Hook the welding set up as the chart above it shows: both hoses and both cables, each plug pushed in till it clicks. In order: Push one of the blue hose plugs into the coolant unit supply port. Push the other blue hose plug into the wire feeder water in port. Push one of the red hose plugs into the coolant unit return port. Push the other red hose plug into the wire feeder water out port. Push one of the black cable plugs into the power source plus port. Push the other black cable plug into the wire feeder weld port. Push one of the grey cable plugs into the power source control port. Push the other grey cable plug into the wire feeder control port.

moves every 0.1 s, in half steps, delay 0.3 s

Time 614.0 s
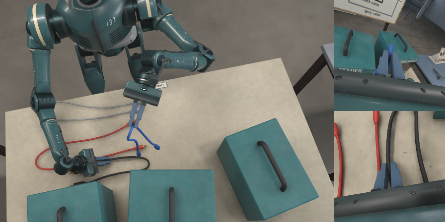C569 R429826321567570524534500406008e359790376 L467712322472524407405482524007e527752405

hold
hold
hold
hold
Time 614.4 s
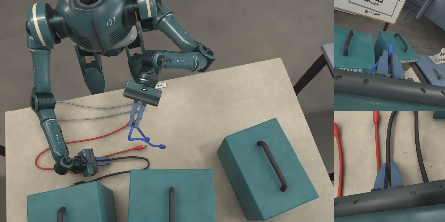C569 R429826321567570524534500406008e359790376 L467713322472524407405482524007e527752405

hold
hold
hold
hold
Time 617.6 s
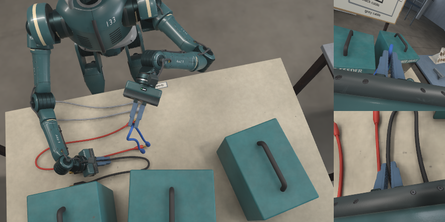C569 R429826321567570524534500406008e359790376 L467712322472524407405482524007e527752405

hold
hold
hold
hold
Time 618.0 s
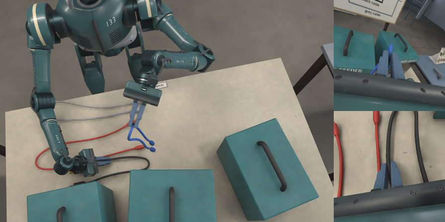C569 R429826321567570524534500406008e359790376 L467713322472524407405482524007e527752405

hold
hold
hold
hold
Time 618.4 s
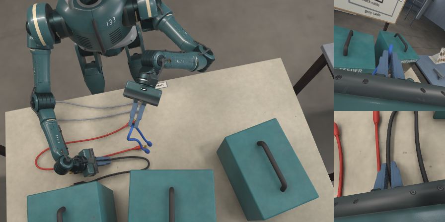C569 R429826321567570524534500406008e359790376 L467713322472524407405482524007e527752405

hold
hold
hold
hold
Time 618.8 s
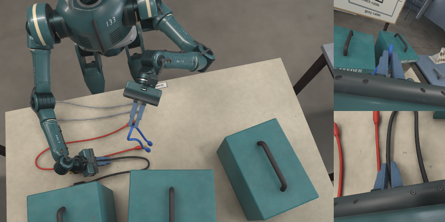C569 R429826321567570524534500406008e359790376 L467713322472524407405482524007e527752405

hold
hold
hold
hold
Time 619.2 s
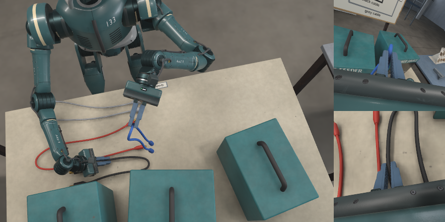C569 R429826321567570524534500406008e359790376 L467713322472524407405482524007e527752405

hold
hold
hold
hold
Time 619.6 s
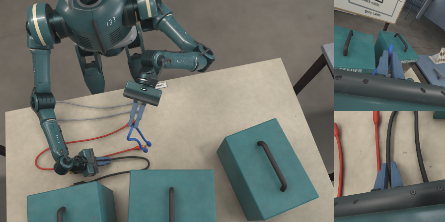C569 R429826321567570524534500406008e359790376 L467712322472524407405482524007e527752405

hold
hold
hold
hold
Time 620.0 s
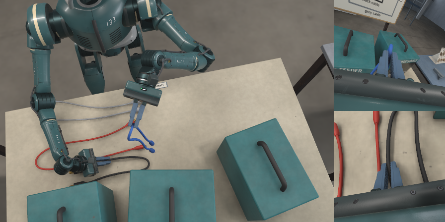C569 R429826321567570524534500406008e359790376 L467713322472524407405482524007e527752405

hold
hold
hold
hold
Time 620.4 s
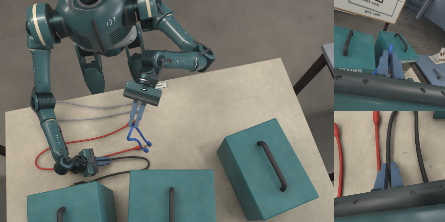C569 R429826321567570524534500406008e359790376 L467713322472524407405482524007e527752405

hold
hold
hold
hold
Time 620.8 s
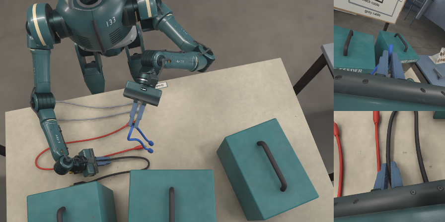C569 R429826321567570524534500406008e359790376 L467713322472524407405482524007e527752405

hold
hold
hold
hold
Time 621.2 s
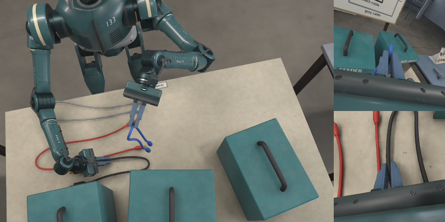C569 R429826321567570524534500406008e359790376 L467713322472524407405482524007e527752405

hold
hold
hold
hold
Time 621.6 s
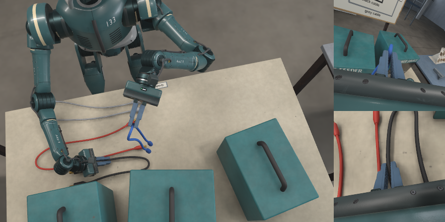C569 R429826321567570524534500406008e359790376 L467713322472524407405482524007e527752405

hold
hold
hold
hold
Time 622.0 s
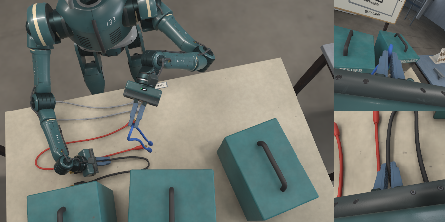C569 R429826321567570524534500406008e359790376 L467713322472524407405482524007e527752405

hold
hold
hold
hold
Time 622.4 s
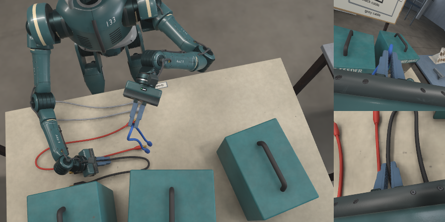C569 R429826321567570524534500406008e359790376 L467713322472524407405482524007e527752405

hold
hold
hold
hold
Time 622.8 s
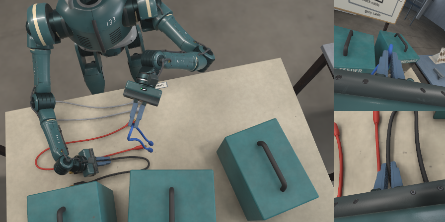C569 R429826321567570524534500406008e359790376 L467713322472524407405482524007e527752405

hold
hold
hold
hold
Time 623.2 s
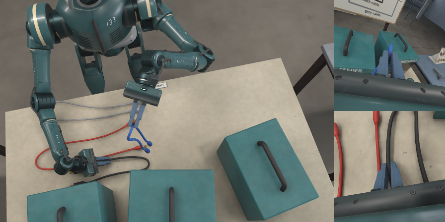C569 R429826321567570524534500406008e359790376 L467713322472524407405482524007e527752405

hold
hold
hold
hold
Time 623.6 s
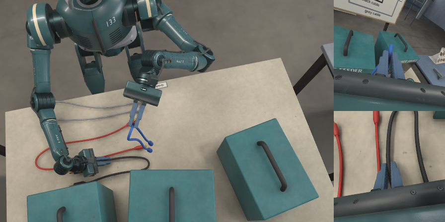C569 R429826321567570524534500406008e359790376 L467713322472524407405482524007e527752405

hold
hold
hold
hold
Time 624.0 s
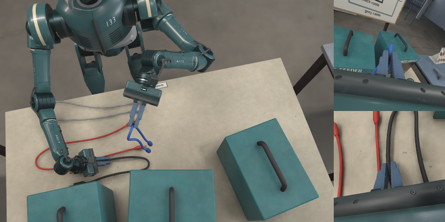C569 R429826321567570524534500406008e359790376 L467713322472524407405482524007e527752405

hold
R500500500500500500516 L529512507500494504500
L558524516503488510500
L579534522503486514500
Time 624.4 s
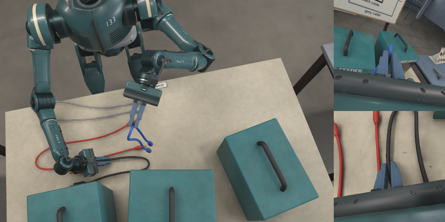C569 R429826321567570524534500406008e359790376 L467713322472524407405482524007e527752405

L588538523502484516500
L594540523502482516500
R500498500 L597542527501480515500e542536570
R494478498 L592544527499480513500e537536572
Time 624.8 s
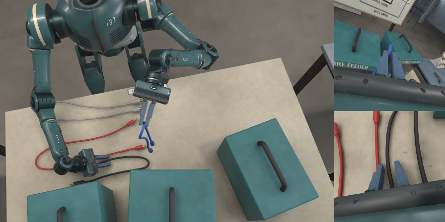C569 R429826321567570524534500406024e359790376 L477717325477524406405476518007e532756411

R485456494 L592548527499478513500
R478442496500502500500e482490495 L588548528498478510500
R475440499500504500500e477496500 L587554529496476509500
R469440507500508500500 L585560531495474507500
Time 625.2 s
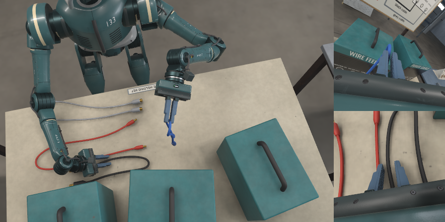C569 R428825321567570524534500406024e358789376 L497726330488522403406466504007e541764426

R464440516500510500506 L580562531495472502500
R460440521501512498500 L579562535494472500500
R462444520501512498500 L575564538495472502500
R465448519500510500500 L575566544499472504500e508494578
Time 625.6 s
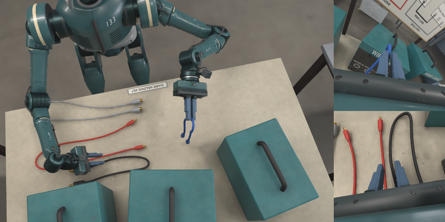C569 R423813321567571522531500405024e353788376 L516737336503519402410459489007e548768443

R470456516502508501500 L569568548502474505500
R482476508 L553554542504480506500
L536540533506486507500e507456543
R500500500 L530532529506488507500e507446533
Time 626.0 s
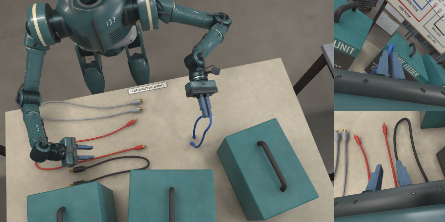C569 R415801325569571515523499403030e343789379 L532750344523515404414457473007e550768461

R500500500500500500500 L528530528504488506500e506448534
L524530526504490506500e501470526
L523528528506492507500e495510530
L525528531506490507500
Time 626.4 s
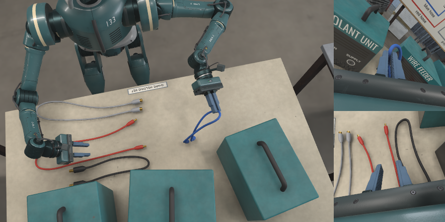C569 R412798326569571515521500402030e340789379 L541758352534518408420454462008e552759472

L528528534503488508500
L529530537503488508500
L541542550506484511500
L549554562509482514500
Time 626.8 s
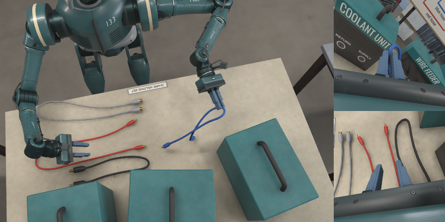C569 R412798326569571515521500402030e340788379 L547764358539523411425451455008e551760477

L555564568509480516500
L552568565505480515500
L548574559504482512500
L546576554503486510500
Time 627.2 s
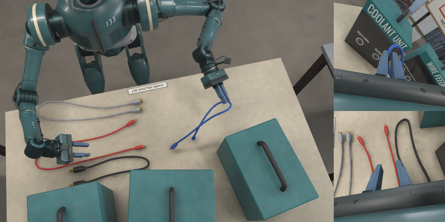C569 R412798326569571515521500402030e340788379 L555773369546530416435447445008e545774486

L542582546502492507500
L539588543500494506500
L534590539498494506500
L531586536499494504500
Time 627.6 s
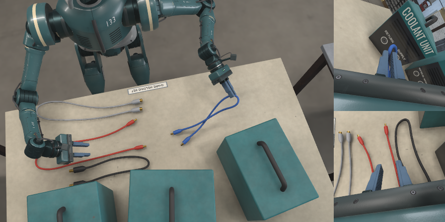C569 R412798326569571515521500402030e340788379 L565788382553537424447443436007e535784497

L527574530499496504500
L523558524
L514534514
hold
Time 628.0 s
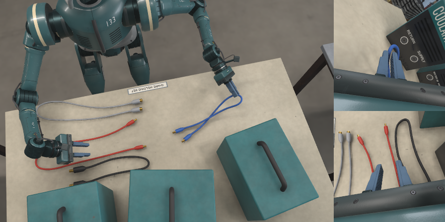C569 R412798326569571515521500402030e340788379 L573806390555538426453441435007e526790504

hold
hold
hold
hold
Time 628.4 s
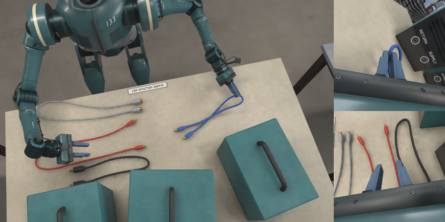C569 R412798326569571515521500402030e340788379 L576815393555539426454440435007e523792506

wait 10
L500500500500500500521
hold
hold
hold
hold
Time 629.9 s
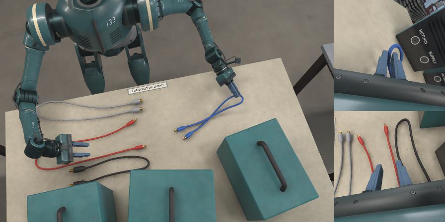C569 R412798326569571515521500402030e340788379 L576814393555539426454440435014e523792506

hold
hold
L491488512
L478472528
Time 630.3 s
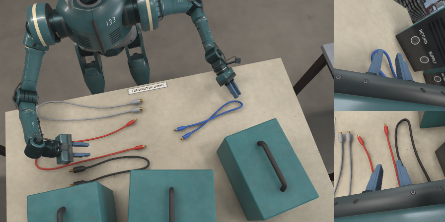C569 R412798326569571515521500402030e340788379 L576814393555539426454440435028e523792506

L473458526500502496500
L476450506499506487500e489494517
L489452474498510478500
L499456446496514471500
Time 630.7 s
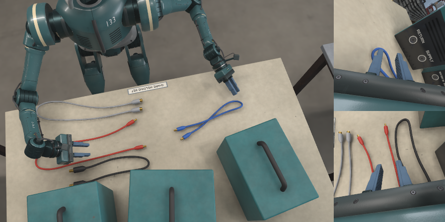C569 R412798326569571515521500402030e340788379 L573811397555539426454440435028e522790509

L506458429496514466500
L508456424497514463500
L508456424497514463500
L507458426497512464500
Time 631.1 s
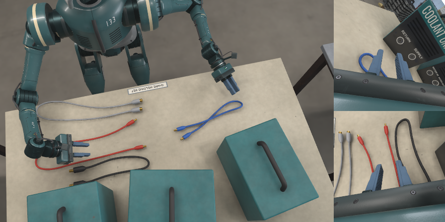C569 R412798326569571515521500402030e340788379 L571801390554528421439448440028e523790508

L505458427495510464500
L503458426495512464500
L498458426495512464500
L495458425492514465500
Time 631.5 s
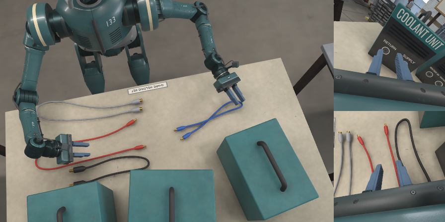C569 R412798326569571515521500402030e340788379 L573791372552509415421468448028e530794492

L488460427491516467500
L478464429493520469500
L464472439493526474500
L449480450494532483500
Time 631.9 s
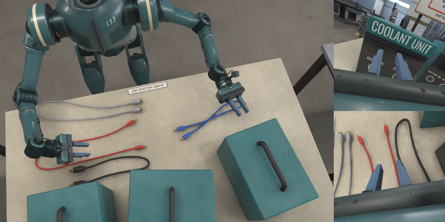C569 R412798326569571515521500402030e340788379 L572783358545495411411485456028e533796481

L440492466499536491500
L439500481503538497500
L443510493508538501500
L446516501512536502500
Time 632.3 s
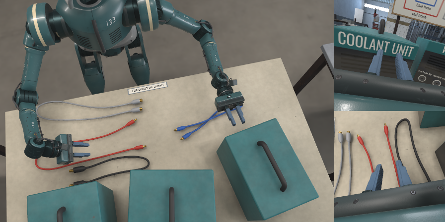C569 R412798326569571515521500402030e340788379 L564777345525484405403499474028e534797471

L452520503517534500500
L455522504520534499500
L460522508520534499500
L462522511520534497500e532426495
